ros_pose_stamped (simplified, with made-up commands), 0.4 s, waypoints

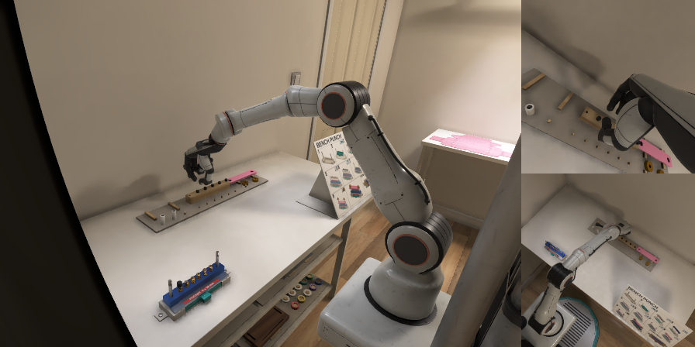R 822 16 878, 0 0 -100, 100 1 0, 7, tips 25 46 155, 25 87 157, 9 62 105, -14 57 94, -30 55 85. Base. Camera -19 693 1406, 57 -71 -41, -76 -65 7
pose: {position: {x: 0.8224, y: 0.0158, z: 0.8777}, orientation: {x: -0.705, y: -0.709, z: 0.002, w: 0.001}}
gripper: {position: 0.0074}
thumb: {thumb_x: 0.0246, thumb_y: 0.0458, thumb_z: 0.1548}
index: {index_x: 0.0251, index_y: 0.0871, index_z: 0.1572}
middle: {middle_x: 0.0091, middle_y: 0.0619, middle_z: 0.1054}
ring: {ring_x: -0.0141, ring_y: 0.0571, ring_z: 0.0940}
little: {little_x: -0.0302, little_y: 0.0554, little_z: 0.0847}
base: {forward: 0.0000, left: 0.0000, turn_left: 0.000}

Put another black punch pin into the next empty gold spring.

pose: {position: {x: 0.8227, y: 0.0183, z: 0.8423}, orientation: {x: -0.705, y: -0.709, z: -0.004, w: -0.001}}
gripper: {position: 0.0075}
thumb: {thumb_x: 0.0247, thumb_y: 0.0455, thumb_z: 0.1547}
index: {index_x: 0.0251, index_y: 0.0861, index_z: 0.1570}
middle: {middle_x: 0.0090, middle_y: 0.0621, middle_z: 0.1057}
ring: {ring_x: -0.0142, ring_y: 0.0575, ring_z: 0.0933}
little: {little_x: -0.0298, little_y: 0.0554, little_z: 0.0844}
base: {forward: 0.0000, left: -0.0001, turn_left: 0.000}
